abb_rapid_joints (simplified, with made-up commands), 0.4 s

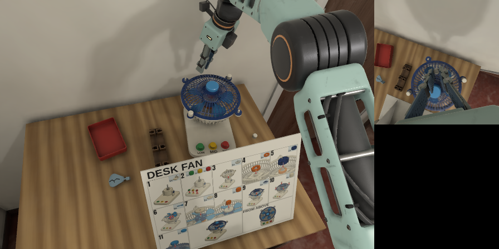R joints -3 59 -11 52 21 61 -50, 747 24 233, 18 15 -97, 63 -78 -1, 16. Torso joints 442. Base. Camera 124 242 807, 56 -16 -81, -21 -98 4
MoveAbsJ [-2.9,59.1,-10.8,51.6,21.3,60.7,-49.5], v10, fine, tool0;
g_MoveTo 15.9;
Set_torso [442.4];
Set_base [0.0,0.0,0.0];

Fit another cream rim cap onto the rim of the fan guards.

MoveAbsJ [-6.2,63.9,-10.9,42.9,20.8,63.4,-44.0], v150, fine, tool0;
g_MoveTo 0.1;
Set_base [0.0,0.1,0.0];
